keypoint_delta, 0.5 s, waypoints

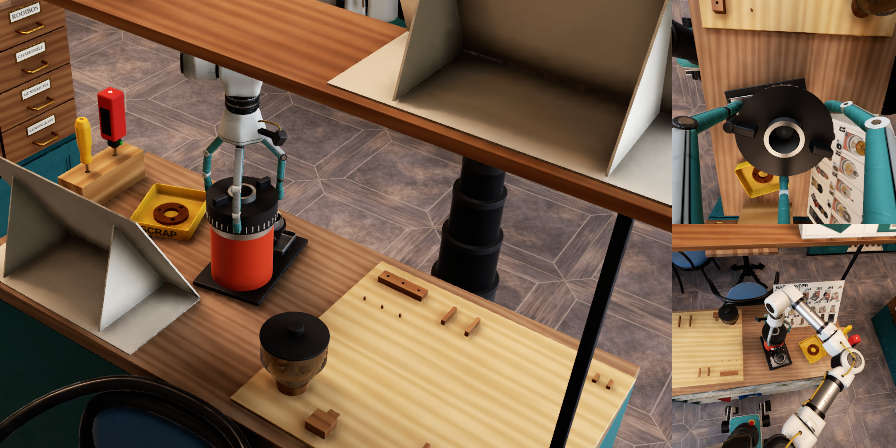R -116 975 1414, 0 100 0, -88 0 -47, 137, tips 0 -75 199, 65 37 200, -65 37 200. Base. Camera 1991, 4 58 81, 100 -6 0

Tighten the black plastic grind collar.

R500499500484500488518501512t500513500i486492500m515491500 B500500500
